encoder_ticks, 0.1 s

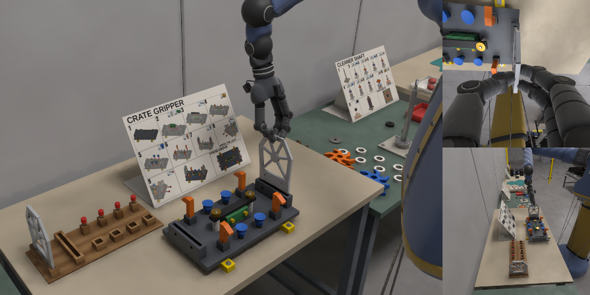R joints 116 61 -132 125 -71 14 -92, 509 -383 255, -26 8 -96, -48 -87 6, 2, tips 0 -12 176, 15 12 177, -15 12 178. Torso joints 911. Base. Camera 273 826 919, 27 -82 -50, -95 -32 1
3367,2742,541,3473,1239,2209,1005,2,0,-12,176,15,12,177,-15,12,178,911,0,0,2048

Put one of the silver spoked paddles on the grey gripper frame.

3363,2741,540,3471,1241,2206,1004,0,0,11,164,15,-7,169,-15,-8,169,911,0,0,2048
